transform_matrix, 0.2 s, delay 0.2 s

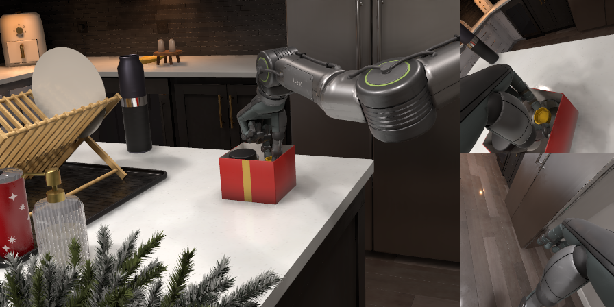R 687 -494 183, 0 0 -100, 100 0 0, 114, tips 18 -13 147, 25 124 148, 5 125 149, -15 125 145, -33 123 122. L 593 689 82, 0 0 -100, -100 0 0, 15, tips 19 -33 148, 18 -77 149, 8 -53 75, -12 -51 66, -26 -50 60. Camera -638 1196 479, 91 -30 -28, -33 -94 -7
right matrix: 0.000 1.000 -0.002 0.687 1.000 0.000 -0.001 -0.494 -0.001 -0.002 -1.000 0.183; gripper: 0.114; thumb: 0.018 -0.013 0.147; index: 0.025 0.124 0.148; middle: 0.005 0.125 0.149; ring: -0.015 0.125 0.145; little: -0.033 0.123 0.122
left matrix: 0.005 -1.000 -0.001 0.593 -1.000 -0.005 -0.003 0.689 0.003 0.001 -1.000 0.082; gripper: 0.015; thumb: 0.019 -0.033 0.148; index: 0.018 -0.077 0.149; middle: 0.008 -0.053 0.075; ring: -0.012 -0.051 0.066; little: -0.026 -0.050 0.060

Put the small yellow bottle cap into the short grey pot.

right matrix: 0.000 1.000 -0.002 0.687 1.000 0.000 0.000 -0.494 0.000 -0.002 -1.000 0.183
left matrix: 0.005 -1.000 -0.001 0.593 -1.000 -0.005 -0.003 0.690 0.003 0.001 -1.000 0.081; gripper: 0.018; thumb: 0.019 -0.031 0.148; index: 0.018 -0.079 0.149; ring: -0.012 -0.052 0.066
